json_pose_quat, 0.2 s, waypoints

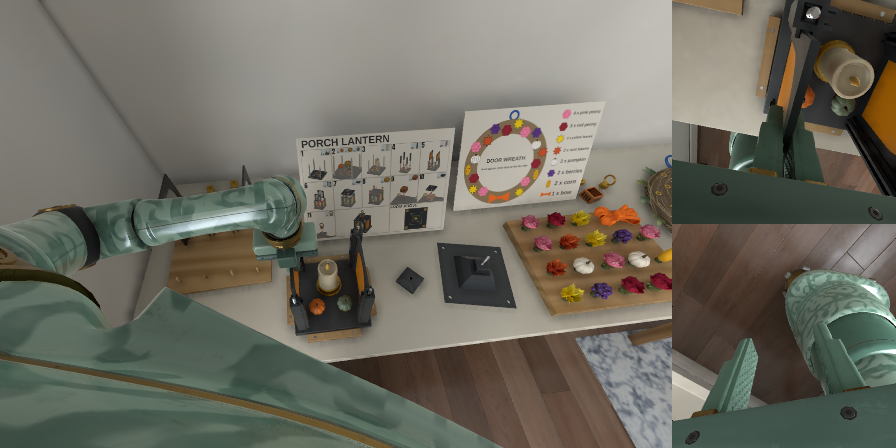R 123 -313 160, 1 -1 -100, -99 12 -1, 48. L 311 224 199, 0 0 -100, 50 -86 0, 4. Base. Head 24 55. Camera 92 29 753, 52 23 -82, 40 -92 0
{"right": {"position": [0.123, -0.313, 0.160], "rotation": [0.001, -0.662, 0.749, -0.005], "gripper": 0.048}, "left": {"position": [0.311, 0.224, 0.199], "rotation": [0.001, -0.965, -0.261, 0.000], "gripper": 0.004}, "base": [0.000, 0.000, 0.000], "head": [0.413, 0.964]}

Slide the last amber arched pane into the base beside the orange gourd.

{"left": {"position": [0.310, 0.224, 0.166], "rotation": [0.000, -0.965, -0.261, -0.001], "gripper": 0.000}, "head": [0.413, 0.962]}
